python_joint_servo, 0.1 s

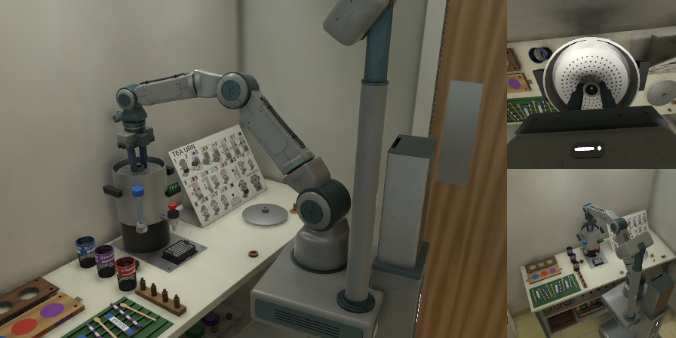R joints 13 41 21 65 -14 77 16, 678 -22 276, 0 0 -100, -18 -98 0, 30. Torso joints 511. Base. Camera -273 1097 842, 41 -83 -38, -90 -44 -1
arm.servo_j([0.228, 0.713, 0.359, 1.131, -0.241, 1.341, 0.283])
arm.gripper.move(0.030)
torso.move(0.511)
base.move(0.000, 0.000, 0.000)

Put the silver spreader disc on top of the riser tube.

arm.servo_j([0.228, 0.712, 0.358, 1.141, -0.241, 1.332, 0.284])
arm.gripper.move(0.021)
